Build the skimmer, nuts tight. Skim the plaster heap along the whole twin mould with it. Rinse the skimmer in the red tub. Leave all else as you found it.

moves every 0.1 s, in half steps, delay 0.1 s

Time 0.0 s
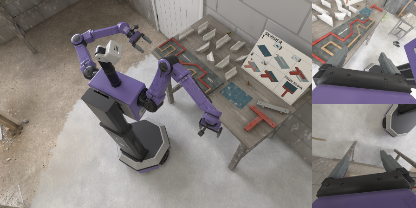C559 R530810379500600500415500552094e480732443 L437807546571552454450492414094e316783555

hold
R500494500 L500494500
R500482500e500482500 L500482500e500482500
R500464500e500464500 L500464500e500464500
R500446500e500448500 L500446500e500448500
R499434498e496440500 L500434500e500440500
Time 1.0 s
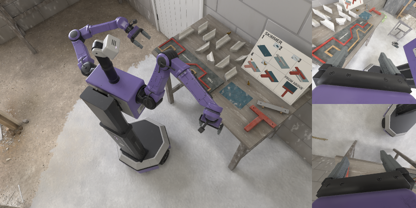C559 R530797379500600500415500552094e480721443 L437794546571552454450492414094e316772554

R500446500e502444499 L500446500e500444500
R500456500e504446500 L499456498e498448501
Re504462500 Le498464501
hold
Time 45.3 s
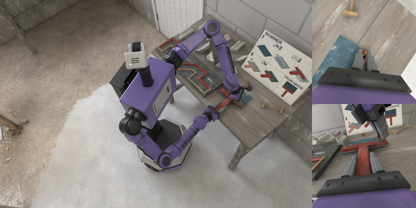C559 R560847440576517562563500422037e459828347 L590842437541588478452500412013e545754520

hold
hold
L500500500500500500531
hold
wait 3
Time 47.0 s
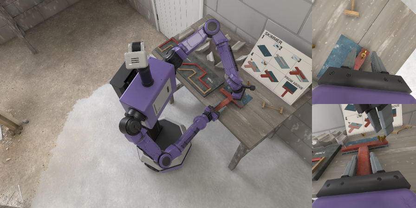C559 R560847440576517562563500422037e459828347 L590838437532593484453501412044e545750517

L490496503523500542500
L491496500518500538500
L491496500516502532500
L496498500511508522500
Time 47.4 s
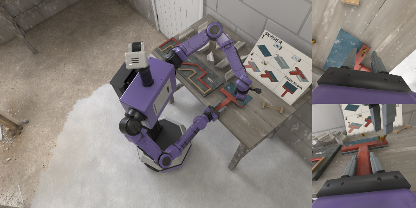C559 R561847440576517562563500422037e459828347 L589837438509599496453501412044e548748508

L498502501505514511500
L500512500502514504500
L498526501
L500536500
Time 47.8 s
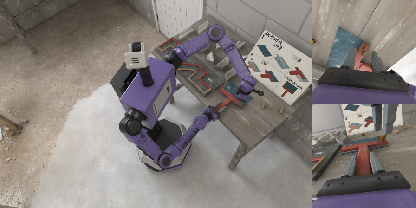C559 R561847440576517562563500422037e459828347 L588838438500600500448500415044e549748504

L500536500
L500526500
hold
hold
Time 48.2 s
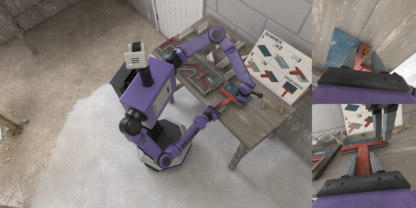C559 R561847440576517562563500422037e459828347 L588843438500600500446500416044e550751503

L500502500
hold
hold
L500500500500500500460
L500500500500500500460
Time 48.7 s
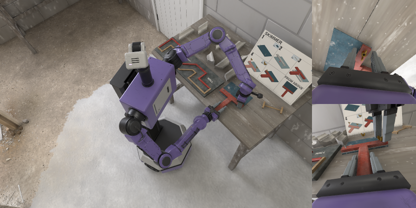C559 R561847440576517562563500422037e459828347 L588844438500600500446500416044e551751503

L500500500500500500460
L500500500500500500486
L500500500500508500500
L500500500500546500500
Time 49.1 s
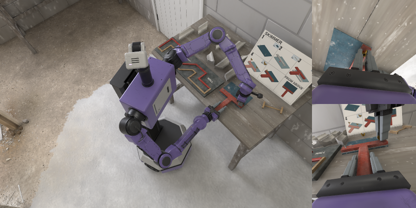C559 R561847440576517562563500422037e459828347 L588844438500600500446500416013e551751503

L500500500500592500500
L500500500500626500500
L500500500500644500500
L500500500502650499500
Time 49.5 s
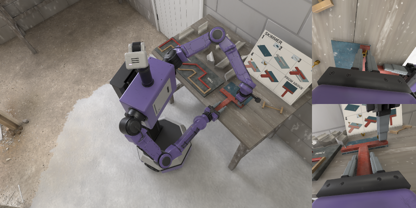C559 R560847440576517562563500422037e459828347 L588844438500600500414500449013e551751503

L500500500502652499500
L500500500502652499500
L500500500500644500500
L500500500500606500500
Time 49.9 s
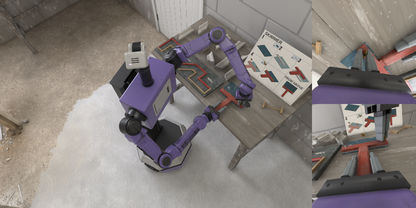C559 R561847440576517562563500422037e459828347 L588844438500600500404500528013e551751503

L500500500500562500500
hold
L500500500500510500531
hold
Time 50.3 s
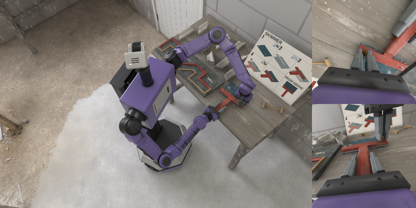C559 R561847440576517562563500422037e459828347 L588844438500600500420500560013e551751503

hold
hold
L500500500500492500500
L500500500500456500500
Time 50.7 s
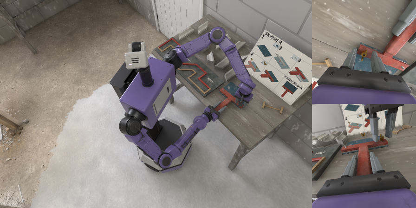C559 R561847440576517562563500422037e459828347 L588844438500600500421500561044e551751503

L500500500500414500500
L500498500500382500500
L500498500500364500500
L500500500500358500500
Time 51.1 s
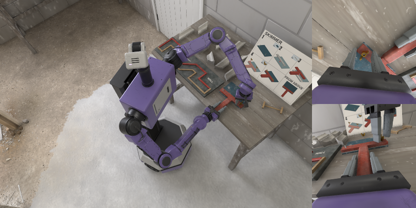C559 R561847440576517562563500422037e459828347 L588844438500600500402500521044e551751503

L500500500500356500500
L500500500500356500500
L500500500500356500500
L500500500500356500500
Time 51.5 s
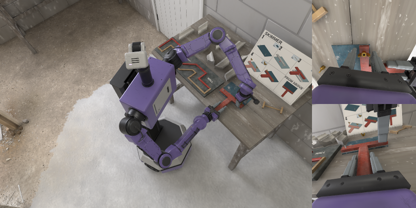C559 R561847440576517562563500422037e459828347 L588844438500600500416500446044e551752503

L500500500500356500500
L500500500500356500500e499494498
L500500500500356500500
L499498498500356500500
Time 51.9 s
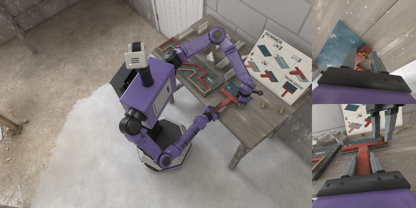C559 R561847440576517562563500422037e459828347 L588844438500600500478500402044e551752503

L499500498500356500500
L498500501500356500500
L504500503500362500500
L521496512500398500500
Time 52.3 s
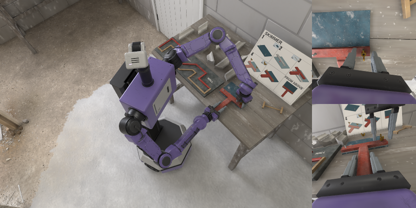C559 R561847440576517562563500422037e459828347 L588844438500600500553500415044e551751503

L545494518
L553494512
L553496499
L543498483502498499500
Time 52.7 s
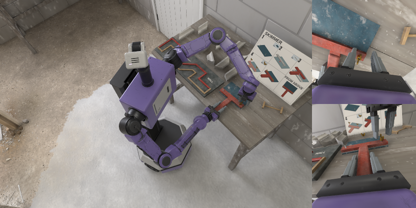C559 R561847440576517562563500422037e459828347 L594843440500600500579500438044e551752503

L534500470
R498500501500500500500 L512500456
L490500447
L469500442
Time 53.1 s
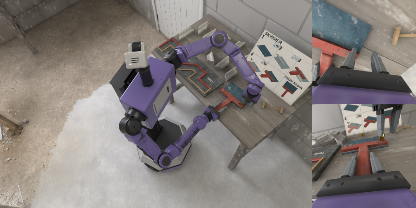C559 R561847439577517561562500422037e459828347 L599843435500600501579501439045e553753497

L456500446
L450500462
L452500488
L458500514
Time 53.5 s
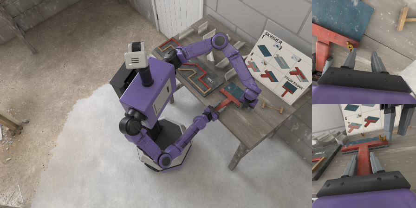C559 R560847440577517562563500422037e459828347 L592843427500600501579500439044e553753493

L466500530
L485500543
L508500554
L529502559
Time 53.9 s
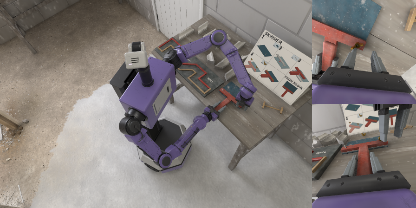C559 R560847440576517563564500423037e459828347 L588843432501600500579500439044e552751497

L547502559
L557502543
L554502516
L542500486
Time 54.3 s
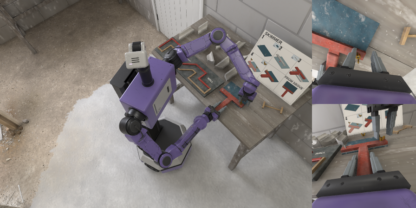C559 R561847440576517562563500422038e460828347 L594843440500600500579500439044e551752502

L534500470
L514500455
L490498447
L468500444
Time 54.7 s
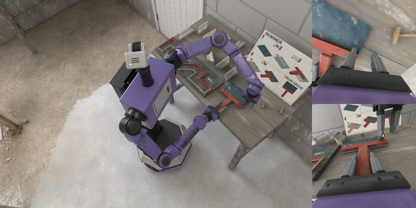C559 R561847439577517561562500422037e459829347 L599843435500600501579501439044e553754497

L456500446
L451500464
L453500485
L468500502
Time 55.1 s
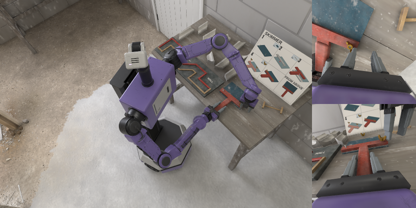C559 R560847440577517562563500422037e459828347 L593843428500600501579500439044e553753492

L478500506
hold
hold
hold
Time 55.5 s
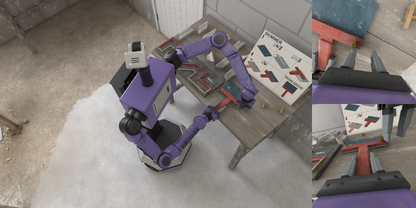C559 R560847440577517562563500422037e459828347 L590843428501600500579500439044e553752494

L498500501
L497500504
L490500512
L484500526
L493500541
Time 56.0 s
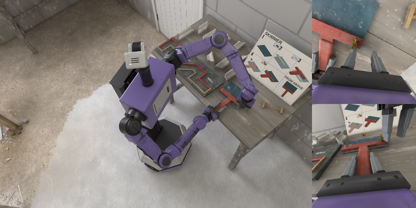C559 R560847440576517562563500422037e459828347 L589843428501600500579500439044e553752495

L510500553
L531500558
L545502556
L552502537
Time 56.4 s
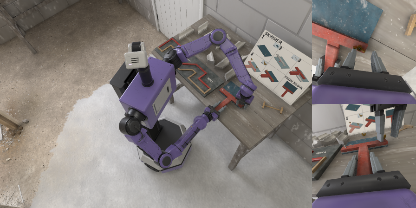C559 R560847440576517563564500423037e460827347 L589843435500600500579500439045e552752501

L548500512
L543500488
L535498472
L515500457
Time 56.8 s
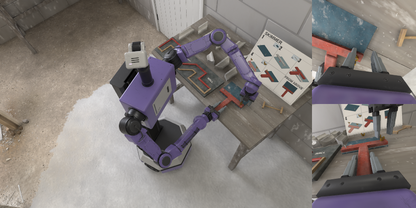C559 R561847440577517562563500422037e459828347 L597844439500600500579501439045e552753500

L490500447
L467500442
L455500444
L450500462
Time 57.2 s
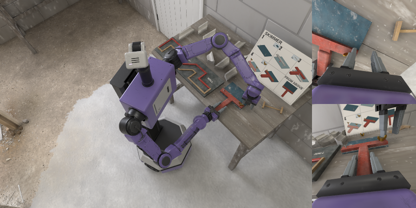C559 R561847439578517561561500421037e458829347 L597844432500600501579500439044e553754494

L452500488e495486507
L460500513e492484524
L466500530e491488536
L485500543e491492540
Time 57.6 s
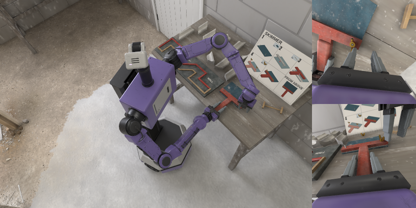C559 R560847440577517562563500422037e459828347 L590844428501600501579500439044e553752494

L508500554
L529502559
L544502559
L555502544
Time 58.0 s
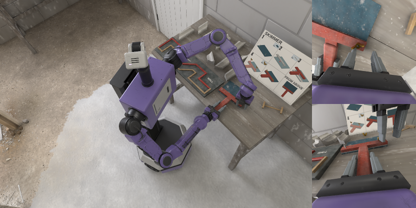C559 R560847441574517565566501425038e461826346 L589843434500600499579500439045e551751500

L562502523
L549502491
L540500472
L516500456
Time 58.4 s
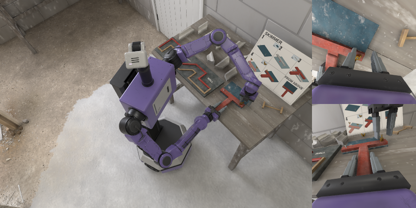C559 R561847440576517563563500423038e459828347 L596844439499600500579501439045e552753500

L490500447
L469498442
L455500444
L448500463
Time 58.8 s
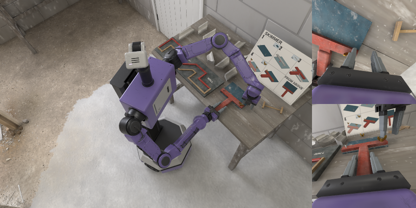C559 R561847439578517560561500421038e458829348 L598844432500600501579500439044e553753494

L452500488
L458500514
L466500530
L492500548
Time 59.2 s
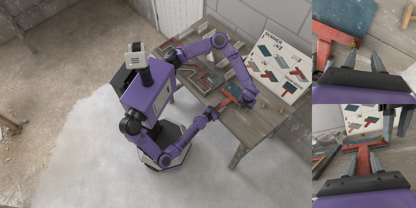C559 R560847440577517562563500422037e459829347 L590844428501600501579500439044e553752494

L518502560
R503500496 L515504553
L500506536
L490508520
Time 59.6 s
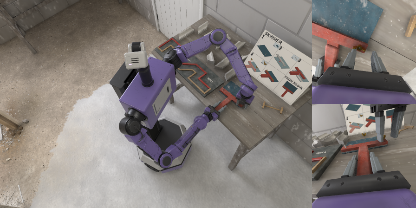C559 R561847441575517564565500424038e461827347 L589844435500600500579500439045e552751500

L490506512502500499460
L494502505502500499460
L500500500499500498469
hold
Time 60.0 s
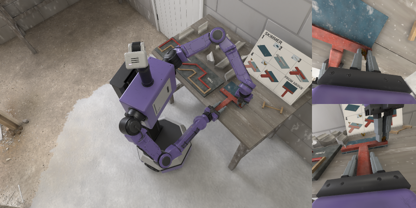C559 R560847440576517562563500422038e459828347 L588845438500600500579500439013e551752503

L503500501500508500500
L502500499500544500500
L502500499500586500500
L502500499500618500500
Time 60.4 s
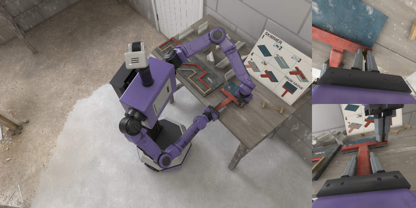C559 R560847440577517562563500422037e459828347 L588845438500600500576500435013e551751503

L502500499500634500500
L504500498500642500500
L504500498500644500500
L504500498499644498500
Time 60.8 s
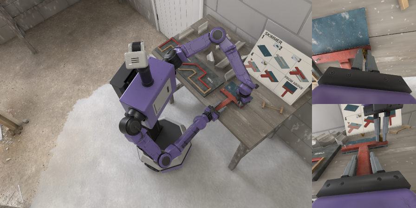C559 R561847440577517561562500422037e459829347 L588845438500600500521501402013e551752503

L504500498499644498500
L504500498499646498500
L504500498500646500500
L503500496500646500500
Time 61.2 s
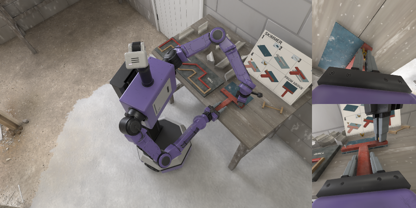C559 R561847439578517561561500421037e458829348 L588845438500600501447501415013e551752503

L501500497498646501500
L501500497498646501500
L499500498498646501500
L498500496500646500500
